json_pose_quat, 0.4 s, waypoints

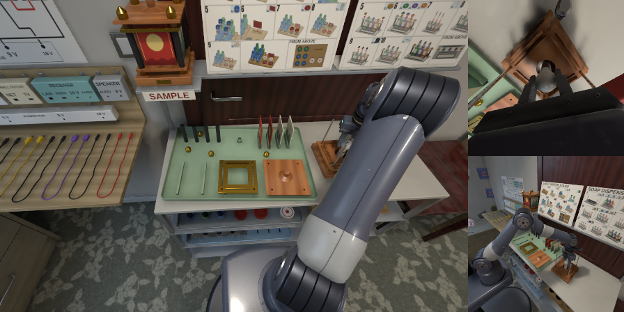R 515 -318 102, 1 -1 -100, -37 -93 1, 38. Base. Camera 17 149 691, 62 -3 -78, -6 -100 0
{"arm": {"position": [0.515, -0.318, 0.102], "rotation": [0.004, 0.982, -0.189, 0.004], "gripper": 0.038}, "base": [0.000, 0.000, 0.000]}

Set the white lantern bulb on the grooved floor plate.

{"arm": {"position": [0.514, -0.320, 0.100], "rotation": [-0.002, 0.819, -0.574, 0.004], "gripper": 0.032}, "base": [0.000, -0.001, 0.000]}
